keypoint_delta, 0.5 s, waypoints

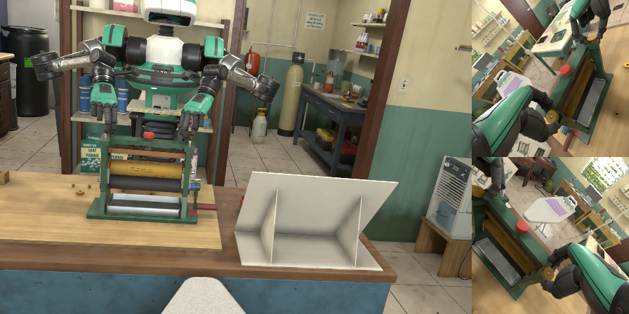R -353 350 1212, -2 100 -1, 38 0 -92, 20, tips 16 29 124, 24 65 125, 6 64 125, -10 42 56, -22 42 51. L -105 350 1242, 0 100 0, 44 0 90, 20, tips 15 -29 124, 23 -64 125, 7 -65 125, -10 -41 57, -21 -42 51. Base. Camera 630, 4 31 95, 99 -12 0

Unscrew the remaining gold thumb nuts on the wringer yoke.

R499501500494499466512499531t500508498i499495499m500496499r500501500l501500500 L501501498467499486529499515t502487497i499504499m499507498r499500500l500501500 B500500500
